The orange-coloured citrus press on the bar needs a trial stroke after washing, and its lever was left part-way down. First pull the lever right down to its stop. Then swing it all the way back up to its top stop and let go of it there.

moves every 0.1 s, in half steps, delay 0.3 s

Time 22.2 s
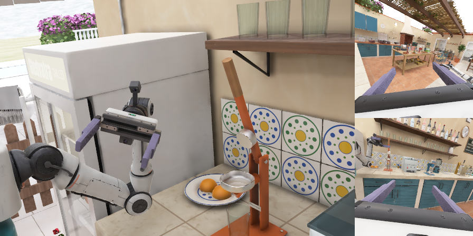C518 R351619278595507530530500404128e264629329 L459567407487507401405469510128e454636480

hold
L504492502502498498500
L510482506508492498497
L516472512514486496500
L522462516516484494497
L530454518520480494500
L534450523524476494500
L534446525524474492500
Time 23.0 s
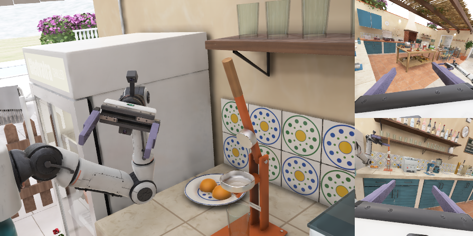C518 R351619278595507530530500404128e264629329 L462563409495515401404471501122e458629484

L534446527522474492495
L536448529522476492500
L538450529524474492496
L536450531524474492500
L536452531522474492497
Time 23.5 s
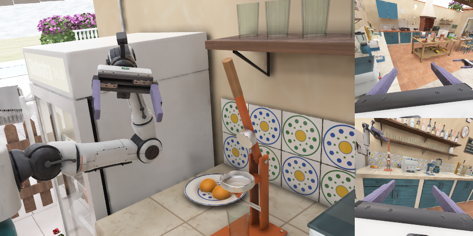C518 R351620278595507530530500404128e264629329 L471548416518536408406480474117e465600495

L539454533522472492500
L541456537522472492496
L539458539522472492500
L539460539522472494496
L541464541522472494500
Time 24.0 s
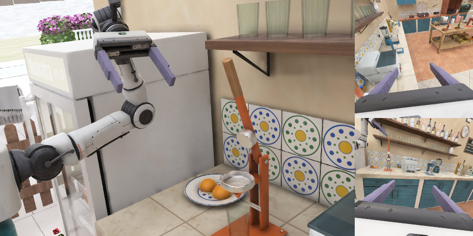C518 R351619278595507530530500404128e264629329 L481535425542553426414495448106e462572499

L543466543520472494495e464440501
L545472547520472496500e456442507
L545476553520472496494e456446505
L549484555520470496500e460454503
L553494559520470498495e462462501
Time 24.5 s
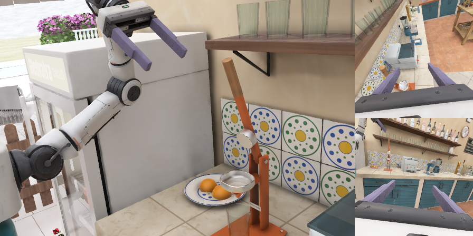C518 R351620278595507530530500404128e264629329 L493525436560563452431512429097e454553498

L553504561518472502500e466470501
L549514559516474504497e472478504
L539520549512480504500e478488508
L529522536508486502500e484494508
L518516522504492502500e490498506
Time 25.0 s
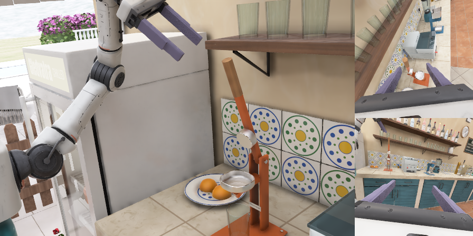C518 R351620278595507530530500404128e264629329 L505523450569570479450525417086e443541499

hold
hold
L500500500
hold
L504504500500500500485
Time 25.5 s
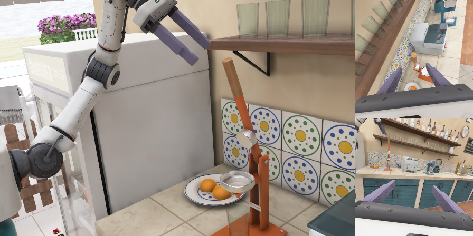C518 R351619278595507530530500404128e264629329 L512527459568573492459529414083e440539500

L516520496502500502500e496500504
L534538493502498502480e500506504
L550554491502496502500
L560566489502498502476
L564572491502498502500
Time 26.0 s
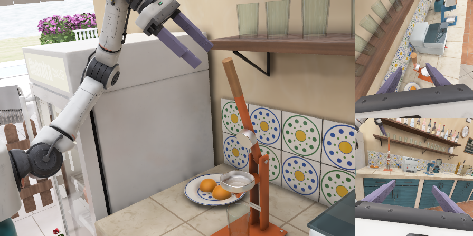C518 R351619278595507530530500404128e264629329 L515530458568573493459530414083e439539500

L560568493502498500497
L550558495
L542546497
L530534498
L520522498
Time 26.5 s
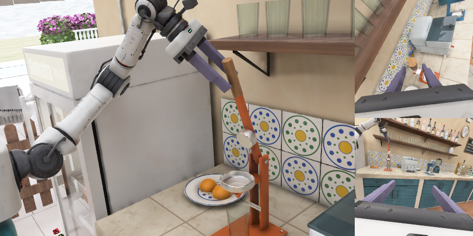C518 R351619278595507530530500404128e264629329 L529546456567574496460531414056e446546501

L510510498
L502502500
hold
L498500500500500500460
L500500500500500500460
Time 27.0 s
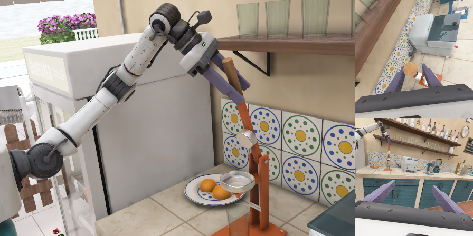C518 R351620278595507530530500404128e264629329 L537555456567574496460531414056e450551501

L500500500500500500460
hold
L500500500500500500460
L500500500500500500474
L498500498502502500500
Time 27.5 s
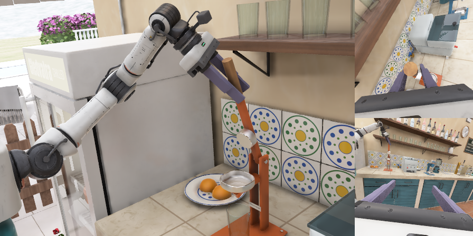C518 R351620278595507530530500404128e264629329 L537555456567574496460531414031e450551501

L492504494506504502500
L482508488514508502500
L472516482524514502500
L466520477530516500500
L462524475534518501500
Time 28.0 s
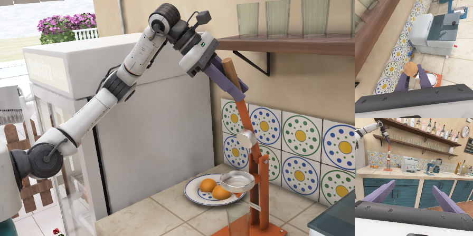C518 R351619278595507530530500404128e264629329 L536555455567574496459532415026e450551501

L462526473536518501500e498490494
L464528475538518501500
L466530475538518499500
L466532475540516499500
L468534477540514497500
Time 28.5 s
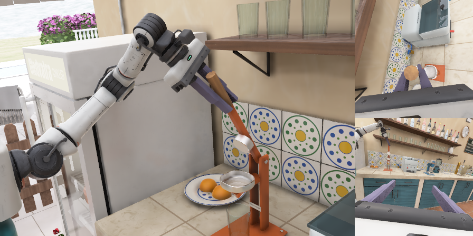C518 R351619278595507530530500404128e264629329 L527560450567574505448552432026e449550501

L470536478538514497500
L472536480538514497500
L474538482540514497500
L474538482538514497500
L476540484538514495500
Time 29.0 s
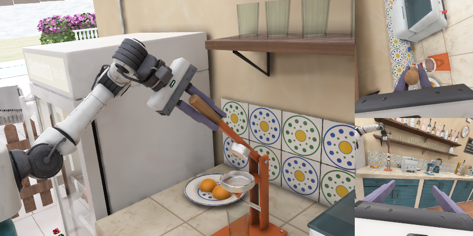C518 R351619278595507530530500404128e264629329 L519569444571568519443571460026e448546500

L478542484538514495500
L480542486536512495500
L482542488536512495500
L484544488538512497500
L486546490538512497500
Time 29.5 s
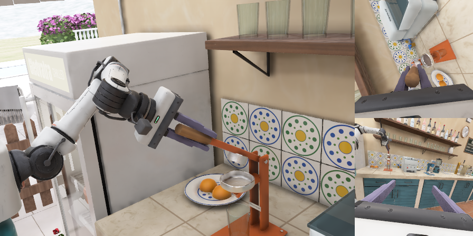C518 R351619278595507530530500404128e264629329 L512579440577556530443582493026e447540494

L486546490536512497500
L488548492536512497500
L490552492536512499500
L492552494538510499500
L494554496538510501500
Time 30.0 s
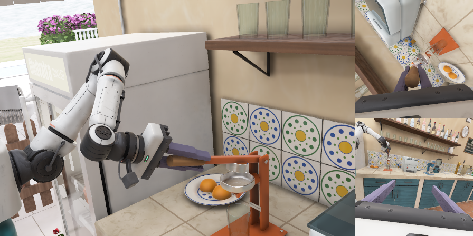C518 R351619278595507529530500404128e264629329 L508591437583540538449582526027e450534481

L496554496536510503500
L498550498532508503500e539528441
L500542500526506502500e541538463
L500532500518504502500e526528472
L500522500512502504500
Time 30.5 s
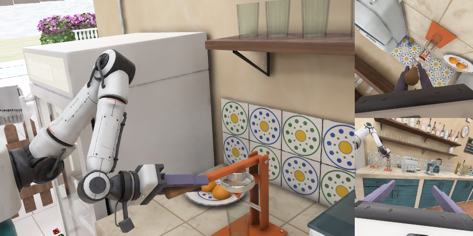C518 R351620278595507529530500404128e264629329 L506605435588526541454569556028e456532461

L500524502
hold
L500522502504504504500
L500522502
hold
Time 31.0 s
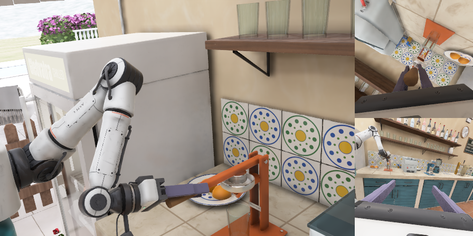C518 R350620278595507530530500404128e264629329 L506608435588521542454562564029e462538454

L500520502502502502500
L500510502496502502500
L500496502488500502500
L500476502478498502500
L502456504468494499500
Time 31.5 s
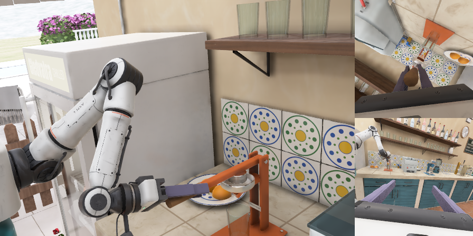C518 R351620278595507530530500404128e264629329 L506608435588522542454562564028e462538455

L504438506464490499500
L506436506464488499500
L510438508464488499500
L512440508464486499500e469498562
L514444510464486501500e463492551
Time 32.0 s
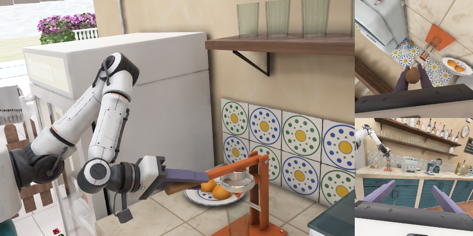C518 R351619278595507530530500405128e264629329 L506600435586535538450573546028e457536470

L516446510464486503500e469502550
L520448510464486505500
L522450510464486505500
L524452510462484505500
L526454510462484505500
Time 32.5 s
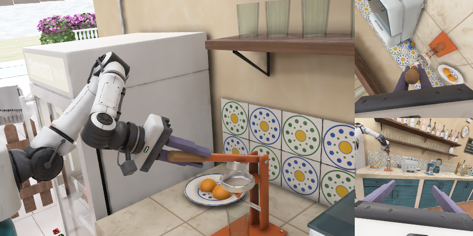C518 R351619278595507530530500405128e264629329 L509586438582548532445582516026e449537488

L526456512462484505500
L528458512462484505500
L528460514462484505500
L530460514462484505500
L532462517462484503500
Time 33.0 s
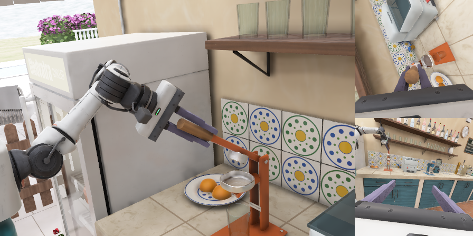C518 R351619278595507530530500405128e264629329 L514575441576561523441579484026e447543498

L532462519462484503500
L534464521464484503500
L536464521464484503500
L538466521464482503500
L538468523464480501500
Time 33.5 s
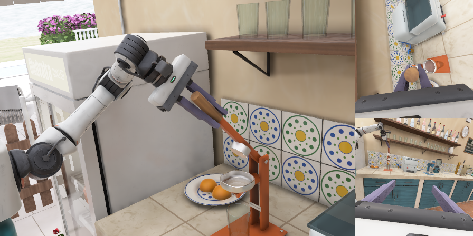C518 R351620278595507530530500404128e264629329 L521566446571570510441566453026e447549502

L540470525464480499500
L542472527464480499500
L542472527464478499500
L544476529466478499500
L544478531468476497500
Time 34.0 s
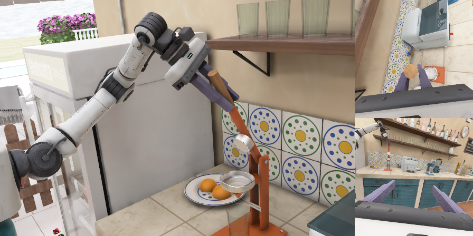C518 R351620278595507530530500404128e264629329 L530558451568573498449545427026e449552503

L546480531468474497500
L547480535470474496500
L549482537472470494500
L551486539472468494500
L551488541474468494500
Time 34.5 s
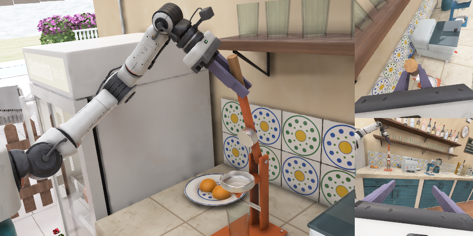C518 R351620278595507530530500404128e264629329 L540553458569572491465522409027e450553502

L553492543478466494500
L551494543482466494500
L545498539486468494500
L535500533490474494500e510500490
L524500522494482496500
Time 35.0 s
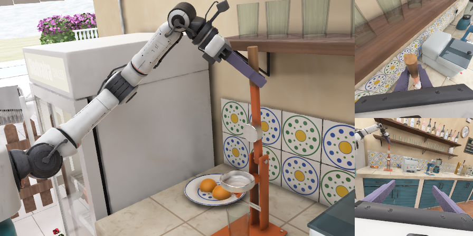C518 R351620278595507530530500404128e264629329 L551550466573568493489503401028e452552500

L516502514496488498500
L514502514496492498500
hold
L514502512
hold
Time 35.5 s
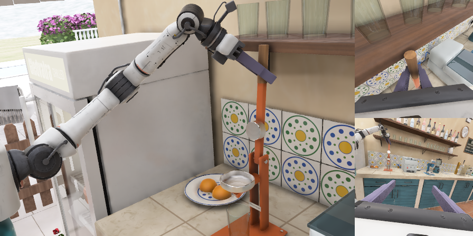C518 R350620278595507530530500404128e264629329 L558550472576565503508495400027e453551498

L512502514496496500528
hold
hold
hold
hold
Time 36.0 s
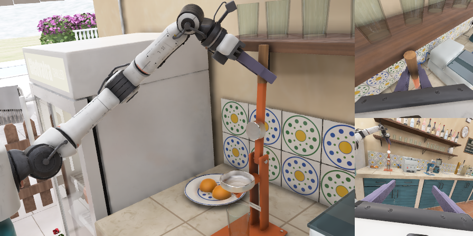C518 R350620278595507530530500404128e264629329 L558550472576565504509495401026e453551498

L500500498
L494494494500502500500
L480488494502504500500
L462474493502506500500
L440456493502508500500
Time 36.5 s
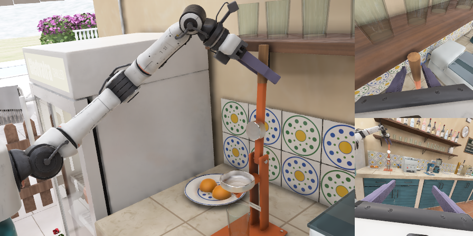C518 R351620278595507530530500404128e264629329 L560550474576565504510494401054e454551497

L426444491502508502536
L420438493502506502500
L422438495502506502540
L428444497502506502540
L440454497502506502540
